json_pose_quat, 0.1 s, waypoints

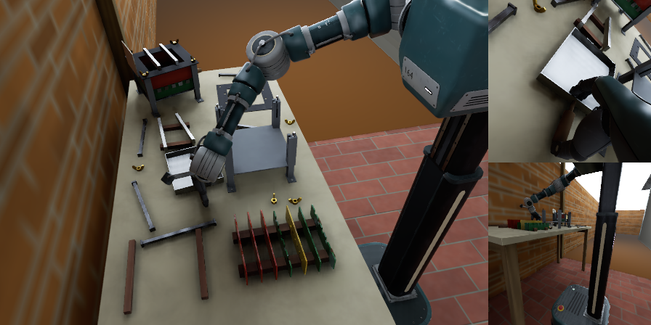R 607 -123 819, -1 4 -100, 17 -98 -4, 71, tips 15 6 125, 24 92 126, 6 92 125, -9 40 60, -21 39 54. Base. Camera 572 596 1594, -10 -72 -68, -98 18 -4
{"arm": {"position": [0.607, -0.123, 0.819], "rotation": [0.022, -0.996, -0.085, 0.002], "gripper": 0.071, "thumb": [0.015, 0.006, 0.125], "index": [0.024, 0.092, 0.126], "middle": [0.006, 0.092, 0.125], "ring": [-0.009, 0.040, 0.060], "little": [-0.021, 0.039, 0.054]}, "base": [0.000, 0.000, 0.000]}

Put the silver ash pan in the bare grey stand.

{"arm": {"position": [0.607, -0.123, 0.855], "rotation": [0.017, -0.996, -0.087, 0.002], "gripper": 0.056, "thumb": [0.017, 0.044, 0.118], "index": [0.023, 0.073, 0.126], "middle": [0.006, 0.071, 0.122], "ring": [-0.010, 0.040, 0.057], "little": [-0.021, 0.040, 0.052]}}
